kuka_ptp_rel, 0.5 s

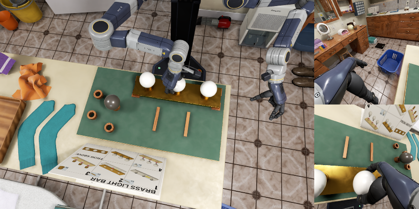R joints 13 95 -95 95 84 -90 115, 417 7 999, -35 24 -91, 76 -50 -42, 74, tips 16 4 125, 23 93 126, 7 92 125, -10 43 56, -22 42 51. L joints 86 89 -97 108 53 -53 92, 504 396 1017, 31 -29 -91, -67 -74 0, 96, tips 15 11 124, 24 -102 126, 6 -104 125, -10 -40 66, -21 -39 60. Torso joints 613. Base. Camera 841 16 1895, -32 -10 -94, -13 99 -6

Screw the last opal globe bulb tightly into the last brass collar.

R: PTP_REL {A1 -2.67, A2 -1.12, A3 1.06, A4 -2.81, A5 6.40, A6 -6.94, A7 44.14}
R: GRIP(58.9)
L: PTP_REL {A1 0.05, A2 0.17, A3 0.15, A4 0.12, A5 0.19, A6 -0.10, A7 -0.01}
SET_torso({t1 -1.1})
